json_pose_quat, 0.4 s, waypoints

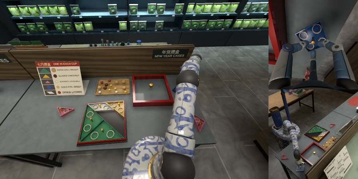R 625 -287 73, 0 0 -100, -29 -96 0, 28, tips 0 -22 147, 19 11 146, -19 11 146. Base. Camera 18 147 750, 65 -3 -76, -5 -100 0
{"arm": {"position": [0.625, -0.287, 0.073], "rotation": [0.002, 0.989, -0.147, -0.001], "gripper": 0.028, "thumb": [0.000, -0.022, 0.147], "index": [0.019, 0.011, 0.146], "middle": [-0.019, 0.011, 0.146]}, "base": [0.000, 0.000, 0.000]}

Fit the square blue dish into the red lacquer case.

{"arm": {"position": [0.624, -0.288, 0.046], "rotation": [0.002, 0.989, -0.151, -0.001], "gripper": 0.027, "thumb": [0.000, -0.022, 0.146]}}
